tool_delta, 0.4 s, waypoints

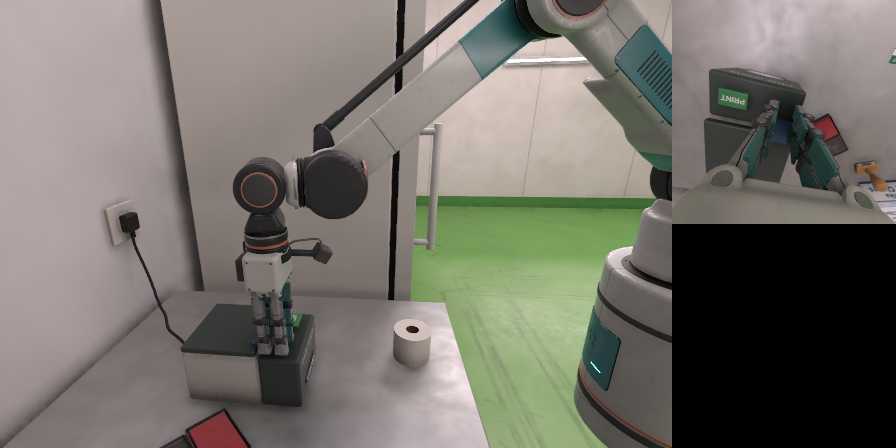R -105 355 494, 1 100 0, -12 0 -99, 23. Camera 479, -1 32 95, 100 2 0

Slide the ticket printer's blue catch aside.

R509500502500500500491
